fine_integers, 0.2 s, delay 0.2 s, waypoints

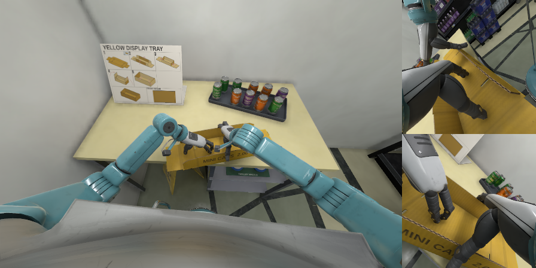R 435 -62 889, -3 6 -100, 98 19 -2, 96, tips 16 -36 106, 23 132 105, 4 130 108. L 394 52 865, 1 -1 -100, -18 98 -1, 96, tips 16 8 123, 21 -106 124, 6 -109 124. Base. Camera 116 7 1419, 56 6 -82, 10 -99 0
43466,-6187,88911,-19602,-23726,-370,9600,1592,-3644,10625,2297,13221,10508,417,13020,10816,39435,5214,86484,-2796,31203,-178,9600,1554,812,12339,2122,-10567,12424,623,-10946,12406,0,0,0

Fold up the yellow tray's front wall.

41159,-7043,89465,-19621,-23714,-287,9600,1475,-3582,10668,2010,12853,10791,408,13079,10817,39218,5544,85387,-2811,31347,272,8568,1581,730,12353,2122,-10567,12424,296,-10096,12707,1,-48,-1
